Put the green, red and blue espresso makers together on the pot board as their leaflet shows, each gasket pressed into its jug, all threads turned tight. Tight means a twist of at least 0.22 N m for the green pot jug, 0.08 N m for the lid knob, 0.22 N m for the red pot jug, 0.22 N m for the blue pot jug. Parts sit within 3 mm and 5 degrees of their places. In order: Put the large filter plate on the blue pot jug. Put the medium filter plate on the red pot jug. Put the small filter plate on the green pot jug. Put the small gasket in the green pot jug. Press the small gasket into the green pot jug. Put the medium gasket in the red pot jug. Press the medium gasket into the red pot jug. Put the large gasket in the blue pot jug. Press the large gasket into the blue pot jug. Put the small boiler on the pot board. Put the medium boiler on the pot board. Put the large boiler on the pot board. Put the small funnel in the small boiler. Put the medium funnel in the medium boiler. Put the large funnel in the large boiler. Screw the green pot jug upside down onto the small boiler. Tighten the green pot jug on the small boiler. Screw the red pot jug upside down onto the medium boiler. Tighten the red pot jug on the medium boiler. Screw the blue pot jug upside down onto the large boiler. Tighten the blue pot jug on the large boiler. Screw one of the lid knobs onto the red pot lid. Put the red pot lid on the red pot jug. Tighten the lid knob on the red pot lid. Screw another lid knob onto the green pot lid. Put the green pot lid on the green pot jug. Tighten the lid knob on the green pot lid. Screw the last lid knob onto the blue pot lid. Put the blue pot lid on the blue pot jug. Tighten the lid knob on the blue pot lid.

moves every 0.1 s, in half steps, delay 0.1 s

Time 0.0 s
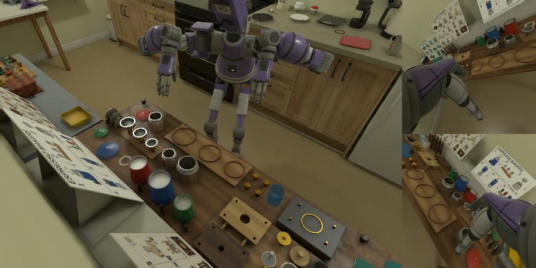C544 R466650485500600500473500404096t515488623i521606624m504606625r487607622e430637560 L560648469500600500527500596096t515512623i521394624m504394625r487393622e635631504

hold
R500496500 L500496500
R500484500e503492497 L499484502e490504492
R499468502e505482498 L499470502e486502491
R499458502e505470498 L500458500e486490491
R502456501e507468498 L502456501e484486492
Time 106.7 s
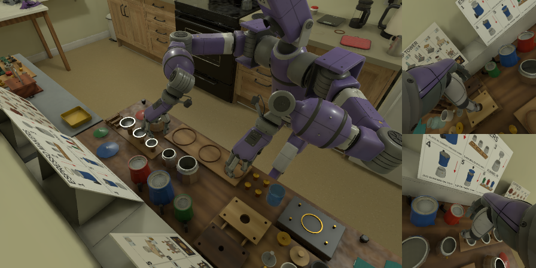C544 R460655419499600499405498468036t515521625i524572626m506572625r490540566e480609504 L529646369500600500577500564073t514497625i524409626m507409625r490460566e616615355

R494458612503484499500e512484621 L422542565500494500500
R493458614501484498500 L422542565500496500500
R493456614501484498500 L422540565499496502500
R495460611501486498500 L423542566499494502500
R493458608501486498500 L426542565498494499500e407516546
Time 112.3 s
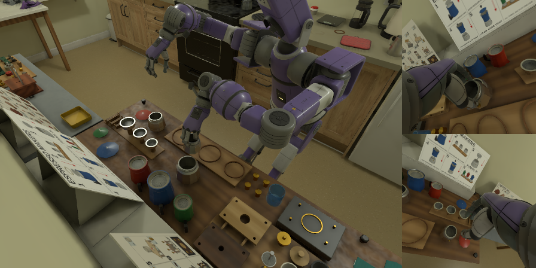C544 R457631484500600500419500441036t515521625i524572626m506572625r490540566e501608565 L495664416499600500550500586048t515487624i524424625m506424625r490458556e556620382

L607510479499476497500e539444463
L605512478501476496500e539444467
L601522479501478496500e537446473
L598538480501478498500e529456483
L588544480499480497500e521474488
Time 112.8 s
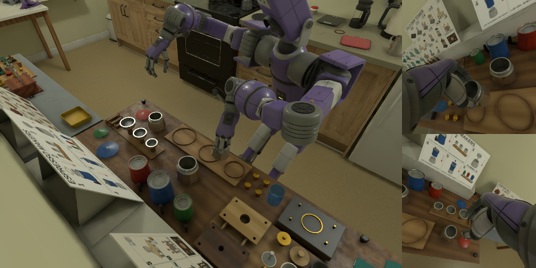C544 R457631484500600500419500441036t515521625i524572626m506572625r490540566e501608565 L520668411499600500533500594048t515487624i524424625m506424625r490458556e567605372

L565536485499486497500e517498487
L541522491501490498500e512508491
hold
L504504499
hold
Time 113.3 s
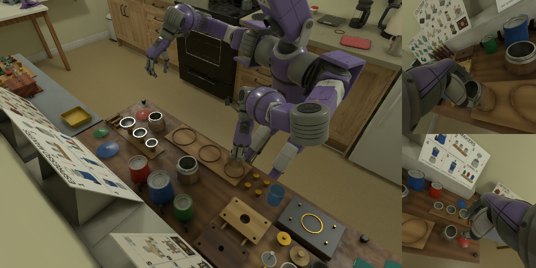C544 R457631484500600500419500441036t515521625i524572626m506572625r490540566e501608565 L536675408499600500522500598048t515487624i524424625m506424625r490458556e571603369

hold
hold
L499530502501500498500
L497558501
L498552499
L500534500
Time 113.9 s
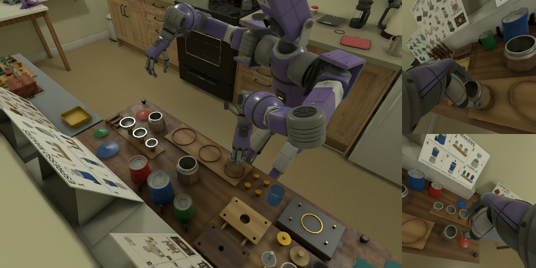C544 R457631484500600500419500441036t515521625i524572626m506572625r490540566e501608565 L535682408501600500522500598048t515487624i524424625m506424625r490458556e569608369

L500522500
L500514500e498504499
L500506500e497496501
hold
hold
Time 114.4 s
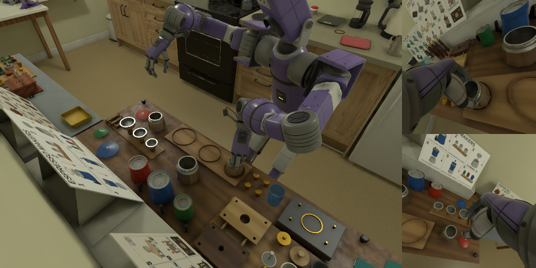C544 R457631484500600500419500441036t515521625i524572626m506572625r490540566e501608565 L535688408500600500522500598048t515487624i524424625m506424625r490458556e568611370

hold
Lt500488499i499506499m500507498
Lt499500500i500501500m500501500
Lt500501500i500499500m500499500
Lt500501500i500498500m500498500
Lt501501500i500497500m500497500
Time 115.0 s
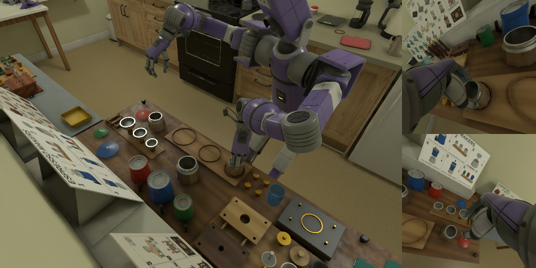C544 R457631484500600500419500441036t515521625i524572626m506572625r490540566e501608565 L535688408500600500522500598051t515490624i524423626m506423626r490458556e568611370

Lt500502500i500497500m500497500
Lt500508500i500490500m500491500r500501504
Lt500508500i500489500m500490500r500501505
Lt500505500r500502507
Lt500501500r500501506
L500484500t500499500
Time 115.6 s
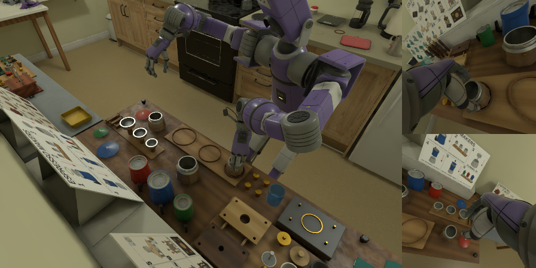C544 R457631484500600500419500441036t515521625i524572626m506572625r490540566e501608565 L535688408500600500522500598071t515497625i524411626m506412626r490459561e568611370

L500452500
L500438500r500500501
L500450500r500500501
L500468500
hold
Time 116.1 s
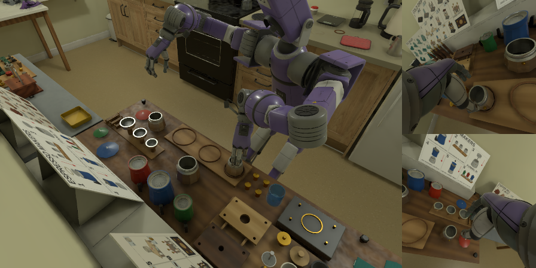C544 R457631484500600500419500441036t515521625i524572626m506572625r490540566e501608565 L536677408500600500522500598071t515497624i524410625m506411626r490460566e571605369

hold
hold
hold
hold
R487550495500526500500t500495500i500505500m500505500 L491476454502510501500e549472477
R474598491500554500500t500490500i500511500m500510500 L483454409502522501500e600454453
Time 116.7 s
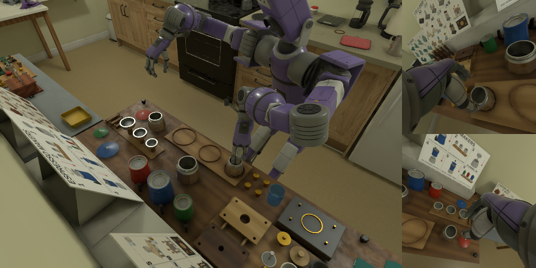C544 R456632484500600500418500443036t515521625i524572626m506572626r490540566e501608565 L535675407501600500523500597071t515497624i524410626m506411626r490460566e571604369

R471618487500564500500t500485500i500516500m500515500 L486444391500526500500e624456451
R470616489499564502500t500483500i500517500m500517500 L490444392500526500500
R469618491499564502500t500485500i500514500m500514500 L496444399500526500500
R469614491499562502500e458520438 L502438399499528502500
R477592492502550501500 L516436402499530502500
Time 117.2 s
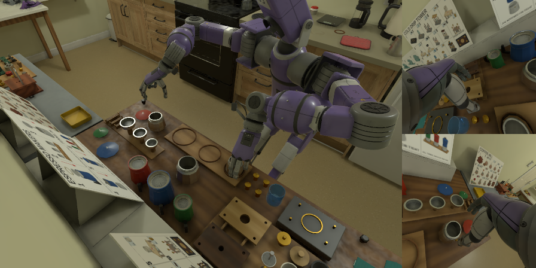C544 R448664481501600499400500498079t515500625i524594626m506594626r490540566e494613557 L532660378501600501545499589071t515497624i524410625m506411626r490460566e601595358

R483564494501536503500 L531434407500532500500
R492538497499520502500 L547432415500532500500
R498512499500506500500 L558434425497532501500
L568432433497532501500
L573436443500530500500
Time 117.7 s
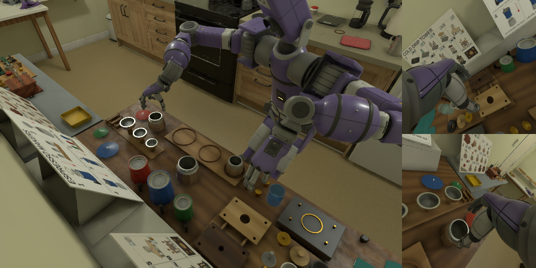C544 R445676480500600500402500521083t515498625i524596626m506596626r490540566e488616548 L542643356500600501568499574071t515497624i524410625m506411626r490460566e633599359

L564450457500526500500
L546466472500518500500
L524482485499510497500
hold
L500500500
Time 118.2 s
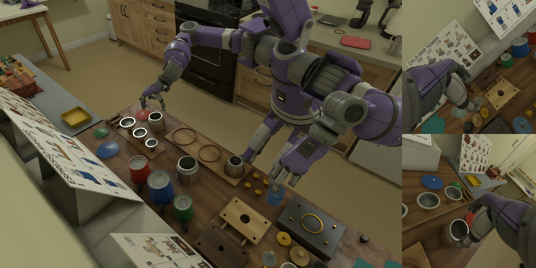C544 R445676480500600500402500521083t515498625i524596626m506596626r490540566e488616548 L557631346500600500581500558071t515497624i524410625m506411626r490460566e649605363

hold
hold
R500526500
R500552500
R502556501
R502548501
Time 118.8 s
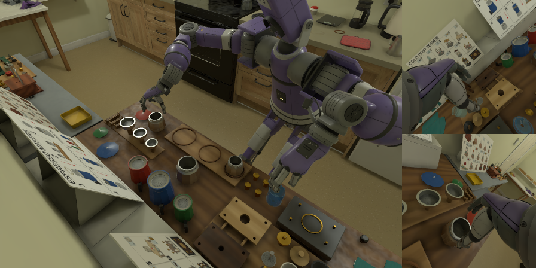C544 R445680480500600500402500521083t515498625i524596626m506596626r490540566e488618547 L557631346500600500581500558071t515497624i524410625m506411626r490460566e648605363

R500532500
R500520500
R500508500
hold
R500500500
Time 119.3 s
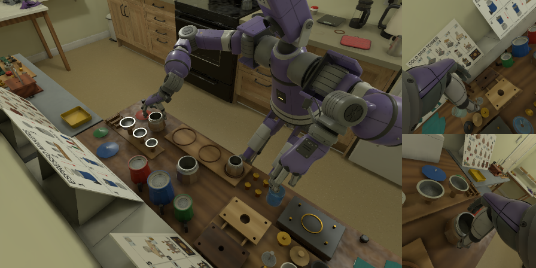C544 R445689480500600500402500521083t515498625i524596626m506596626r490540566e488621546 L557631346500600500581500558071t515497624i524410625m506411626r490460566e648605363

hold
Rt500502500i500499500m500498500
Rt500504500i500496500m500496500
Rm500496500
Rt500503500i500497500m500495500
Rt500503500i500496500m500495500
Rt500503500m500495500
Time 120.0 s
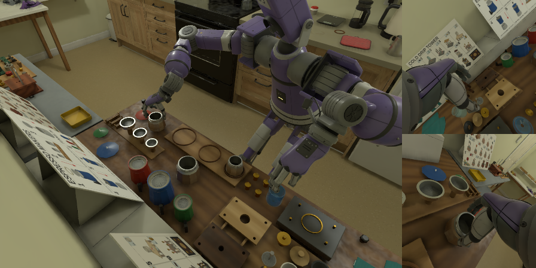C544 R445689480500600500402500521075t515502625i524592626m506591626r490540566e488621546 L557631346500600500581500558071t515497624i524410625m506411626r490460566e648605363

Rt500503500i500497500m500495500
Rt500503500i500497500m500495500
Rt500503500i500496500m500495500
Rt500503500m500495500
Rt500503500i500496500m500500499
Rt500499500i500496500
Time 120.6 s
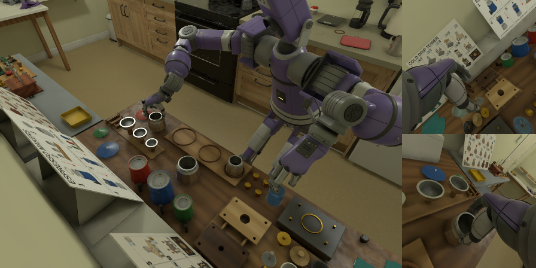C544 R445689480500600500402500521063t515506625i524586626m506583626r490540566e488621546 L557631346500600500581500558071t515497624i524410625m506411626r490460566e648605363

Ri500496500
Ri500495500
Rt500504500i500498500m500498500
Rt500514499i499495499m500494499r500500498
Rt501522498i499492499m500490499r500500497
Rt501522498i499490499m500491499
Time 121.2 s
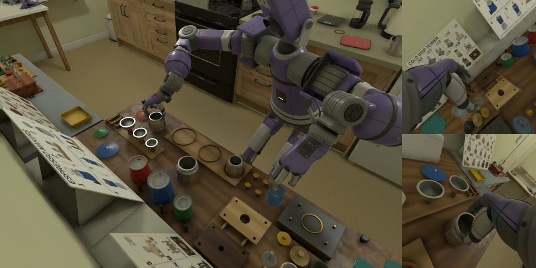C544 R445689480500600500402500521059t515508625i524581625m506582625r490540565e488621546 L557631346500600500581500558071t515497624i524410625m506411626r490460566e648605363

R500496500t501522497i499487498m500488498r500500497
R500476500r500500497
R506454496m500488498e499478502
R521434484500498500500t501523498i499488499r500500497
R535422472500496500500
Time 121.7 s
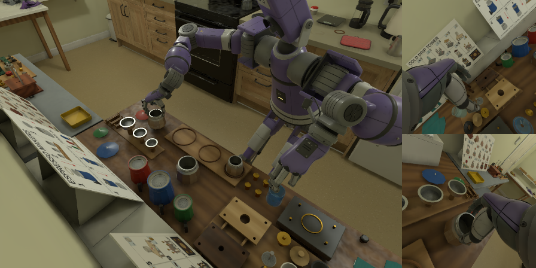C544 R446683479500600500402500521057t515508624i524580625m506581625r490540560e488619547 L557631346500600500581500558071t515497624i524410625m506411626r490460566e648605363

R552414461500494500500r500501497
R562422452500492500500
R574446441500492500500
R585472433501490498500r500501499e475488438
R588492432503488499500e475492427
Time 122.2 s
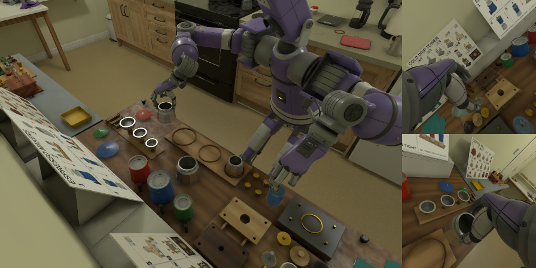C544 R460665468499600499401499515057t515508625i524580625m506581625r490541557e485614541 L557631346500600500581500558071t515497624i524410625m506411626r490460566e648605363

R591498430502490501500e476498411
R594500427501490498500r500501499e480486402
R594500427499488497500e489456394
R591500428500488500500e497436389
R588506432500490500500e513426379
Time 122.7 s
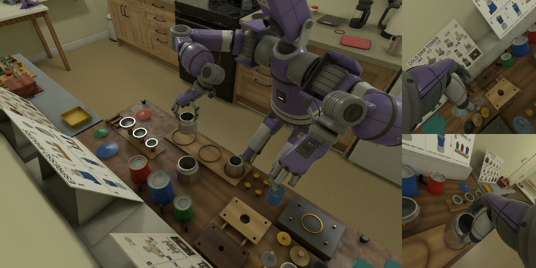C544 R486664449500600500400500504057t515508625i524580625m506581625r490543556e479609516 L557631346501600500581499558071t515497624i524410625m506411626r490460566e648605363

R585522435501490498500e520452384
R581538440501490498500e525498388
R563540454501492498500e518524419
R544528465e516520442
R523514483498498499500
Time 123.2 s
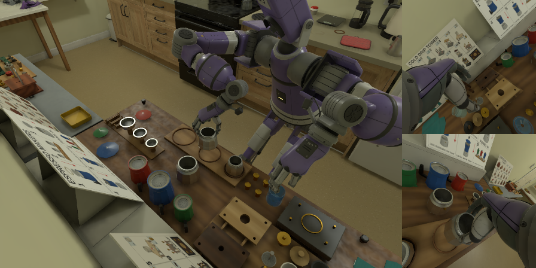C544 R509672431500600500400500495057t515508625i524580625m506581625r490543556e484602486 L557631346500600500581499558071t515497624i524410625m506411626r490460566e648605363

hold
R500500500
hold
hold
hold
R497528501t502523497
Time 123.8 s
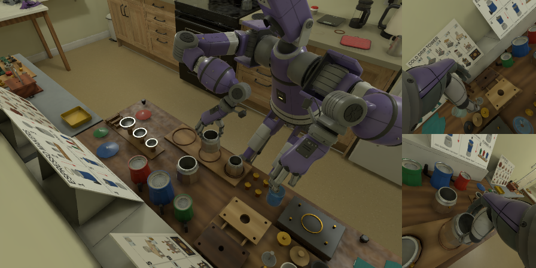C544 R510673430500600500400500494057t515508625i524580625m506581625r490543556e485603482 L557631346500600500581500558071t515497624i524410625m506411626r490460566e648605363

R495556502503498499500
R496552501
R500534500
R502522501
R500512500e501504496
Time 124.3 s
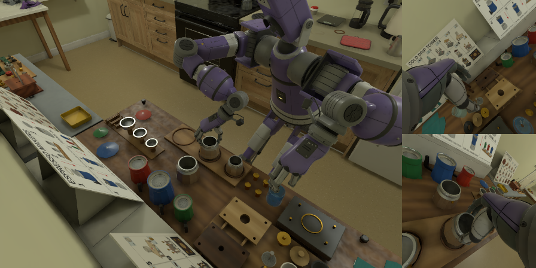C544 R510683430500600501400500494057t516508624i524580625m506581625r490543556e485610481 L557631346500600500581500558071t515497624i524410625m506411626r490460566e648605363

R500504500e501496496
R500500500
hold
hold
R500500500t501512500i499494500m500494499
Rt500501500i500499500m500499500
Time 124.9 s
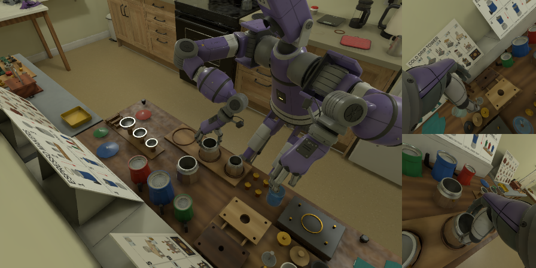C544 R510685430500600501400500494057t516508624i524580625m506581625r490543556e485610481 L557631346500600500581500558071t515497624i524410625m506411626r490460566e648605363

Rt500499500i500501500m500501500
Rt500499500i500502500m500502500
Rt500499500i500502500m500503500
Rt500498500i500503500m500503500
Rt499493500i500510500m500509500r500499504
Rt499492500i500511500m500510500r500498506
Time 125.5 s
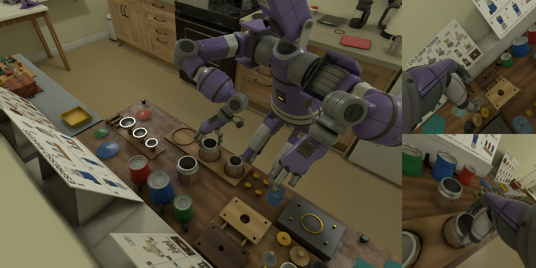C544 R510685430500600501400500494065t516505625i524584626m506585625r490543556e485610480 L557631346500600500581500558071t515497624i524410625m506411626r490460566e648605363

Rt499495500r500498508
Rt500499500
R500482500t500501500r500500504
R500452500r500500502
R500438500
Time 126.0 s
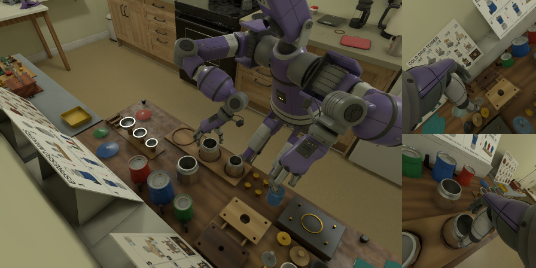C544 R510682430500600501400500494080t515499625i524594626m506594625r490541565e485609481 L557631346500600500581500558071t515497624i524410625m506411626r490460566e648605363

R500450500r500500501
R500470500
R500488500e502488501
Re503488497
R500500500
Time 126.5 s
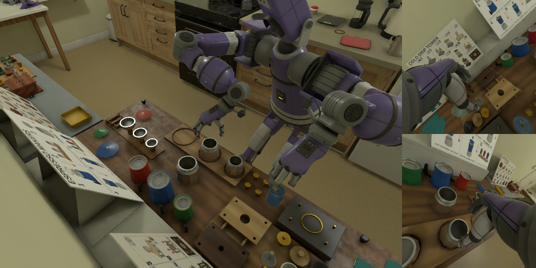C544 R510673430500600501400500494080t515499625i524594626m506594625r490541566e485603483 L557631346500600500581500558071t515497624i524410625m506411626r490460566e648605363

hold
hold
hold
R474478527500492500500 L467518527500514500500t500503500i500497500m500496500
R444456555500484500500 L436538554500530500500t500509500i500491500m500491500
R433450568500480500500 L423544566500536500500t500510500i500490500m500490500
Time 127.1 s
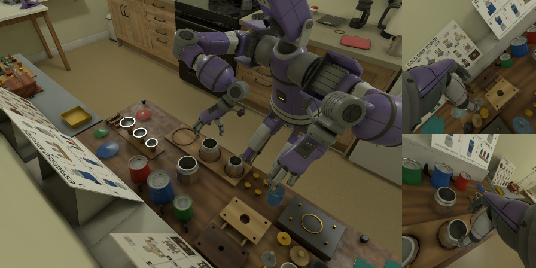C544 R508671432500600501400500491080t515499625i524594626m506594625r490541566e484601487 L554633348500600500583500555072t515497624i524409626m506410626r490460566e647605363

R436450566500480500500 L424544564502536501500
R439450563500480500500e504476637 L427544561501536503500i500498500
R437450563500480500500 L427544561499536502500
R436448566500480500500 L425544562499538502500
R436448566500482500500 L425542562501538503500
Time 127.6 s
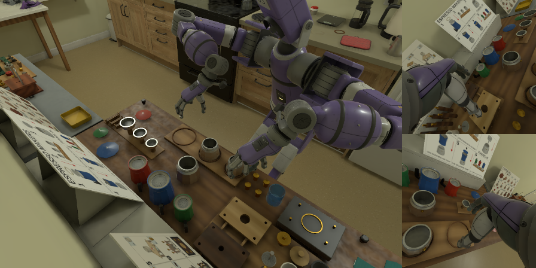C544 R490657450500600501404500472080t515499625i524594626m506594625r490541566e482595525 L534645365501600500597499523092t515507624i524400626m506400626r490460566e631602358

R437452565500482500500 L427544561502536501500
R435450564500480500500e547522602 L425544562500536500500e411500494
R434450566500480500500e548522587 L425544562499536502500e409504499
R437452565500480500500 L427544561499534502500e415512506
R436450566499480502500 L427546561501536503500e406520513
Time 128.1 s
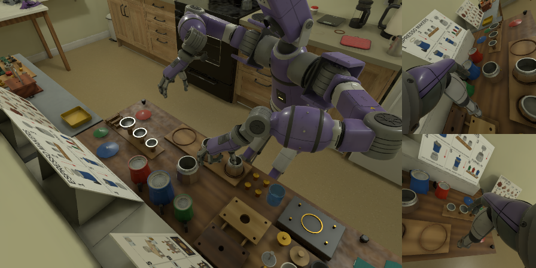C544 R472643468500600500411500455080t515499625i524594626m506594625r490541566e494600555 L513657383500600500599500488092t515507624i524400626m506400626r490460566e608602356

R440452561501482503500 L426542559501536503500e413522518
R450458552502484501500 L425544562499536502500
R464474536500488500500 L429542557500534500500
R481486519 L443534548500528500500
L460524535499520502500
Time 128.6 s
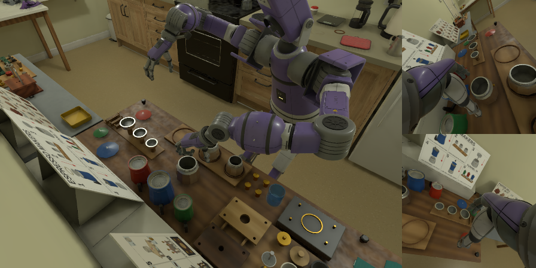C544 R458631483500600500419500442080t515499625i524594626m506594625r490541566e502605566 L492669400501600501589500455092t515507624i524400626m506400626r490460566e582609362

L479512518
L494504504
hold
hold
hold
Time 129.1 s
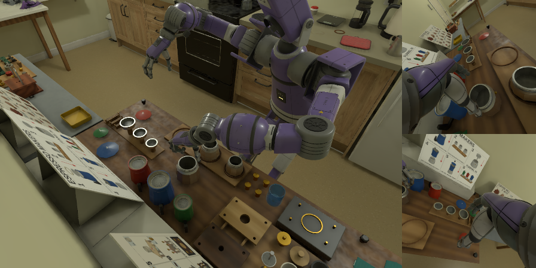C544 R457631484500600500419499441080t515499625i524594626m506594625r490541566e502605566 L487672404500600500585500448092t515507624i524400626m506400626r490460566e575613366

L503528499500502500500
L504554499e497522501
L504560499
L500546500
L500534500
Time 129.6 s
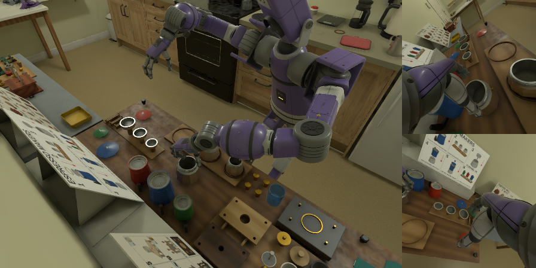C544 R457631484500600500419500441080t515499625i524594626m506594625r490541566e502605566 L488681404500600500585500447092t515507624i524400626m506400626r490460566e575617366

L500522500
L500510500
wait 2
Lt500498500i500502500m500502500
Lt500496500i500505500m500504500
Lt500496500m500504500
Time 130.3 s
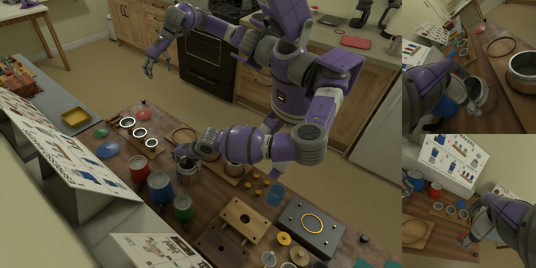C544 R457631484500600500419499441080t515499625i524594626m506594625r490541566e502605566 L488687404500600500585500447092t515507624i524400626m506400626r490460566e575620366

Lt500496500i500504500m500504500
Lt500496500i500504500m500504500
Lt500496500i500504500m500505500
Lt500496500i500504500m500505500
Lt500496500i500504500m500505500
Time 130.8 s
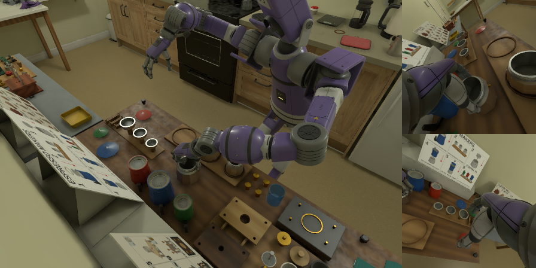C544 R457631484500600500419499441080t515499625i524594626m506594625r490541566e502605566 L488687404500600500585500447077t515500625i524408626m506407626r490460566e575620366

Li500504500m500505500
Lt500497500i500499500m501500500
Lt500501500i500499500m501500500
Lt500493500i500503500m500504499r500500499
Lt501484500i499509500m500509499r500500497
Lt501477499i499511500m500512499
L500496500t501479499m500511499r500500497
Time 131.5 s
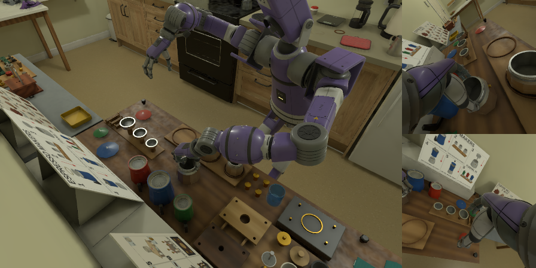C544 R457631484500600500419499441080t515499625i524594626m506594625r490541566e502605566 L488687404500600500585500447068t515495625i524411626m506412625r490460565e575620366

L499478502t501478498i499511499m500512498r500500497
L498454506500498500500i499511500
L496434522500494500500r500500497e498454499
L496424541500488500500r500499497e490442505
L492416559500482500500e483436513
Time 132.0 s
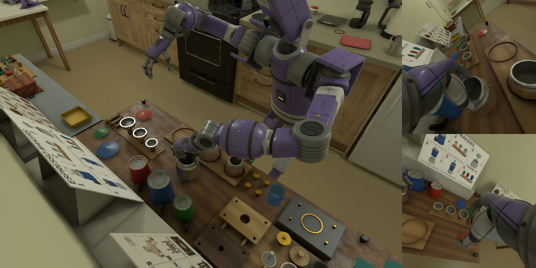C544 R457631484500600500419499441080t515499625i524594626m506594625r490541566e502605566 L487678406500600500586500449067t515494625i524412625m506412625r490460560e575615366

L492418571500480500500e476436521
L491440586500476500500r500499498
L489470598500470500500
L486488605500468500500
L486500610500468500500r500499499
